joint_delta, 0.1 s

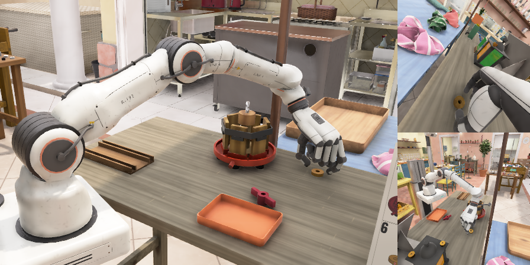R joints -2 61 50 -63 81 73, 832 -107 23, 0 0 -100, 17 -98 0, 33, tips 22 29 164, 22 105 166, 9 62 106, -14 57 94, -30 56 84. Torso joints 461. Base. Camera -152 -791 589, 56 74 -37, 80 -59 2

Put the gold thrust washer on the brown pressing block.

R501502498500499501498t501503493i501499494m500500500r500500499l500500500 B500500500
